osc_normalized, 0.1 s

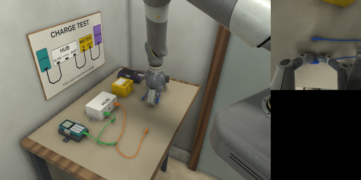R 602 -10 4, 3 -4 -100, 64 -77 5, 3, tips 0 -14 158, 30 125 157, 0 12 160, -30 121 160. Base. Camera -57 481 591, 73 -42 -54, -51 -86 0

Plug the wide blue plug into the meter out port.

[-0.054, -0.037, 0.001, 0.000, 0.000, 0.000, 0.95, 0.000, 0.000, 0.000, 0.000, 0.000, 0.000, 0.000, 0.000, 0.000, 0.000, 0.000, 0.000, 0.000, 0.000, 0.000]
